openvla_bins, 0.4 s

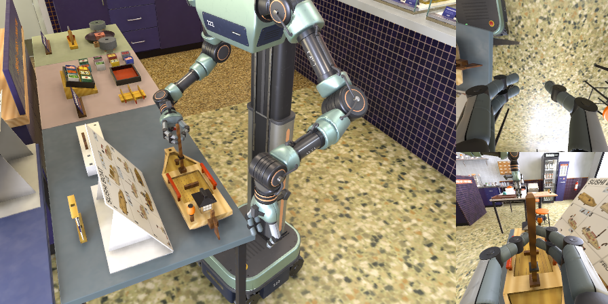R -183 -52 1451, 35 68 -65, -94 22 -28, 5, tips 0 -11 144, 12 11 146, -12 11 146. L 97 232 1077, 1 80 60, 56 50 -67, 41, tips 0 30 146, 12 -29 146, -12 -28 146. Base. Camera 1024, -2 -81 -59

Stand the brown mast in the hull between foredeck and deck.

128 134 132 128 128 128 0 128 128 128 128 128 128 128 128 128 128 128 128 128 128 128 83 128 128 128 128 128 128 128 128 128 128 128 128
